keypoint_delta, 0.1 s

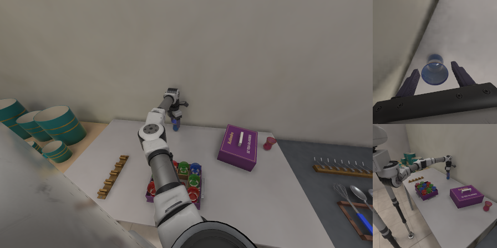R -78 564 665, 0 100 1, 57 1 -82, 72. Base. Camera 631, 0 65 76, 100 0 0

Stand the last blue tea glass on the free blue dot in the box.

R501500500515500477483500523
